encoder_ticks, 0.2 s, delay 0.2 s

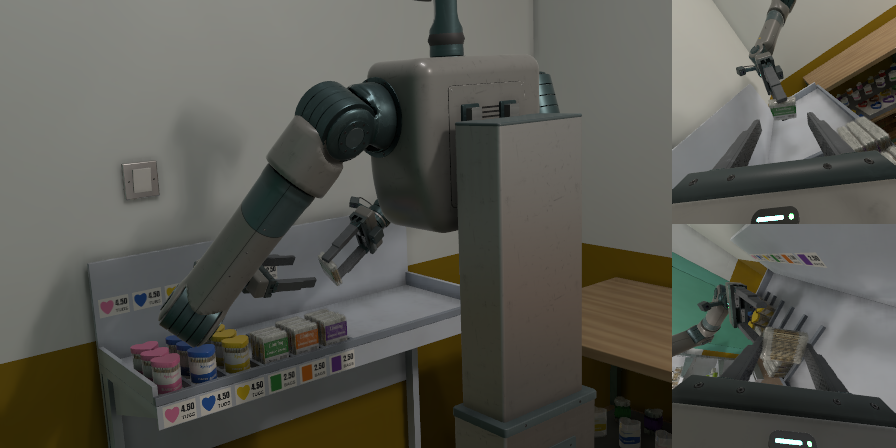R joints 72 45 -104 92 -37 36 -19, 586 -91 154, -3 84 -55, 37 -50 -78, 74. L joints 27 31 -42 89 -63 52 -107, 578 11 166, 8 -98 -16, -91 -1 -42, 86. Torso joints 920. Base. Camera -991 999 630, 80 -56 -19, -58 -81 -5
2872,2563,868,3094,1627,2455,1834,74,2354,2397,1571,3060,1336,2635,833,86,920,0,0,2048

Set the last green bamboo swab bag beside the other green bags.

2871,2564,869,3093,1628,2456,1832,72,2382,2431,1519,3133,1247,2565,950,86,920,0,0,2048
